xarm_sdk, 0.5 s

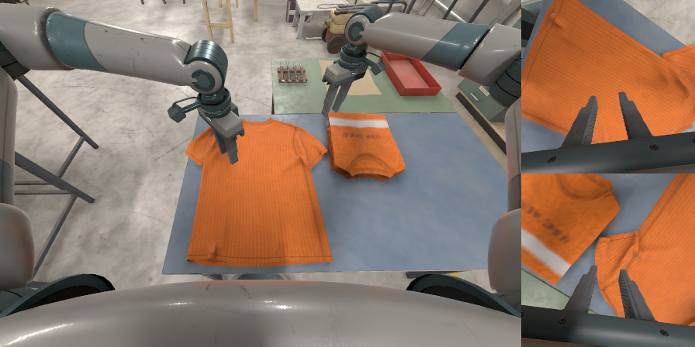R 701 -252 1025, 1 2 -100, -48 88 1, 39. L 486 93 1042, 2 -2 -100, 76 65 0, 39. Base. Head 0 57. Camera 126 0 1501, 54 0 -84, 0 -100 0
right.set_servo_cartesian([701.0, -251.5, 1025.0, 179.3, 1.1, -151.1])
right.set_gripper_position(257)
left.set_servo_cartesian([486.4, 93.4, 1042.0, 179.9, 1.4, 130.2])
left.set_gripper_position(256)
base.move(0.0, 0.0, 0.0)
head.move(0.0, 57.2)

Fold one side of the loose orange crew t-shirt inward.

right.set_servo_cartesian([688.6, -253.2, 990.0, 179.8, 0.0, -170.3])
left.set_servo_cartesian([418.5, 18.6, 1005.3, 179.7, 0.2, 143.1])
base.move(0.1, 0.0, 0.0)
